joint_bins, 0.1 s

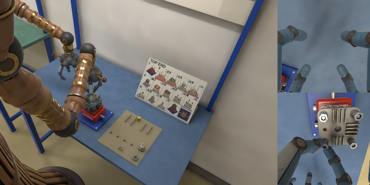R joints -16 15 -31 95 8 -107 -104, 498 126 186, 1 1 -100, -88 47 0, 5, tips 0 -12 179, 133 0 168, 0 13 179, -137 0 165. L joints 73 70 -129 103 57 -60 -42, 500 396 115, 0 0 -100, -1 100 0, 101, tips 0 60 179, 61 0 179, 0 -60 179, -60 0 179. Torso joints 691. Base. Camera 72 -745 1108, 49 52 -69, 78 -62 9

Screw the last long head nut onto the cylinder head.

123 128 133 127 126 128 166 0 128 128 128 128 128 128 128 128 128 130 128 129 128 128 128 128 128 128 128 132 128 128 128 128 128 128 128 128 128 128 128 128 128 128 128 128
